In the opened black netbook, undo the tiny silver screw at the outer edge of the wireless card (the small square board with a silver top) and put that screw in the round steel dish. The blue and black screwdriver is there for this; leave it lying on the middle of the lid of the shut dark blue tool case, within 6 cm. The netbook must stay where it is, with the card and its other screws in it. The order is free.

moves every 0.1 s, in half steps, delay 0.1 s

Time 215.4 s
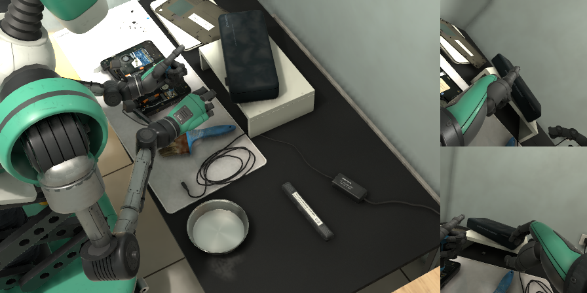C552 R469813533527567569573439530032t515523625i524570625m506570625r490540566l479539559e429784409 L461819561596499473473502404000t567405580i523458560m506459560r488465547l471457557e338782537

L498518517494456495500
L495518514494464495500
L496520507496478496500
hold
hold
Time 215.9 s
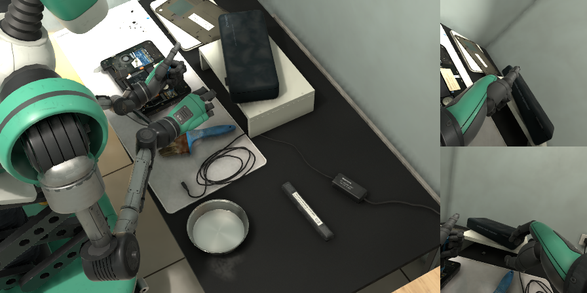C552 R469813533527567569573439530032t515523625i524570625m506570625r490540566l479539559e429784409 L462818565600499496496502400000t567405580i523458560m506459560r488465547l471457557e343785521

hold
L493514496495506493500
L492510491495522493500
L492506485495534493500
L489504485495538493500
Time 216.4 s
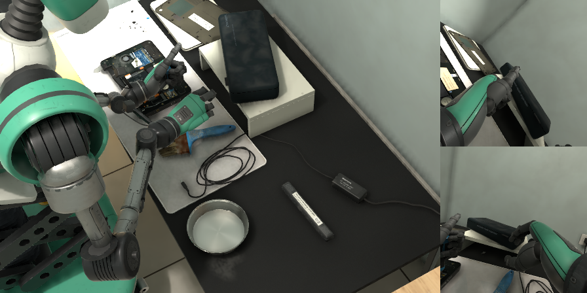C552 R469813533527567569573439530032t515523625i524570625m506570625r490540566l479539559e429784409 L462818563598498482482501402000t567405580i523458560m505459560r488465547l471457557e339784530

L489504482497540495500
L491504484497540497500
L489504485497540497500
L489504485497540497500r500498499
L488506484499540499500
